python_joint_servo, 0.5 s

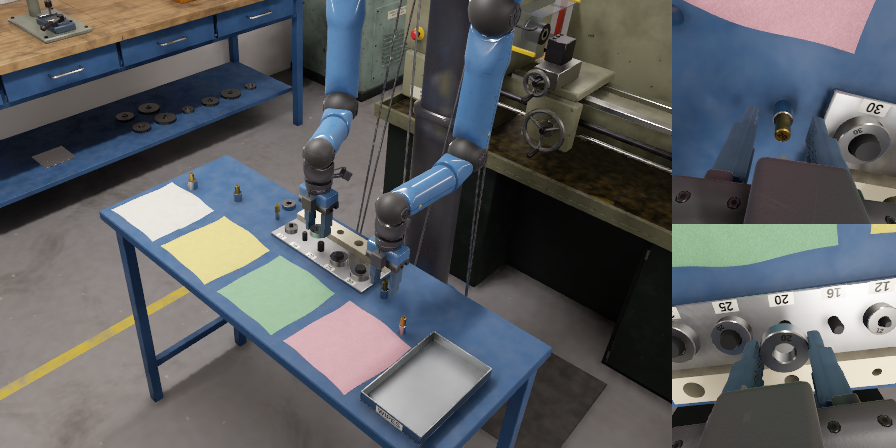R joints -31 5 99 -1 -103 31, 444 -14 92, 0 0 -100, 0 -100 0, 43. L joints 0 -2 99 0 -96 0, 455 218 48, 0 0 -100, 0 -100 0, 46. Torso joints 816. Base. Camera 1488 921 1141, -62 -52 -59, -66 75 3
right.servo_j([-0.544, 0.094, 1.723, -0.009, -1.792, 0.539])
right.gripper.move(0.043)
left.servo_j([0.008, -0.033, 1.733, 0.002, -1.674, -0.008])
left.gripper.move(0.046)
torso.move(0.816)
base.move(0.000, 0.000, 0.000)

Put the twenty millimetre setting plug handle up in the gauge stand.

right.servo_j([-0.543, 0.094, 1.723, -0.008, -1.791, 0.538])
right.gripper.move(0.033)
left.servo_j([0.009, -0.033, 1.708, 0.002, -1.649, 0.000])
left.gripper.move(0.006)
